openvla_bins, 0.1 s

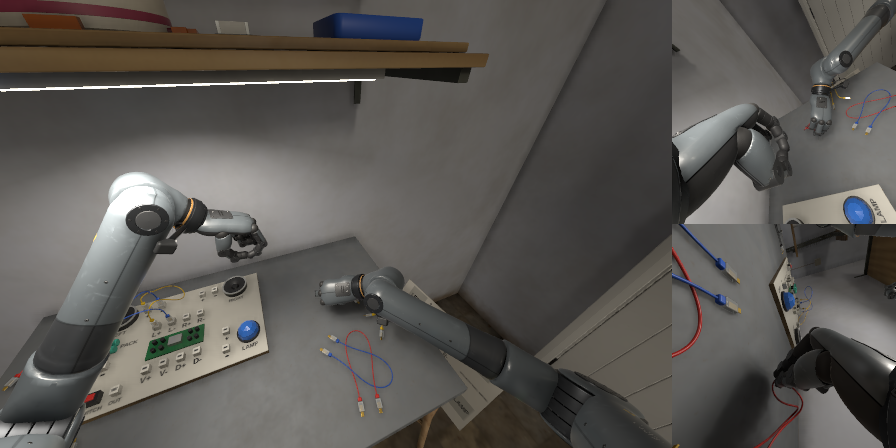R -31 221 683, -30 30 90, -95 0 -32, 0, tips 16 42 125, 24 51 125, 6 48 125, -14 43 56. L -194 73 505, 7 77 64, -82 41 -40, 0, tips 17 -39 107, 24 -50 108, 6 -45 65, -13 -42 58. Base. Head 0 36. Camera 1471, 0 -81 -59

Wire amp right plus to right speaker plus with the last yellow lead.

128 128 128 128 128 128 0 128 118 129 128 135 128 128 136 129 128 127 130 128 128 128 128 128 128 0 128 128 128 128 128 128 128 128 128 128 128 128 128 128 128 128 128
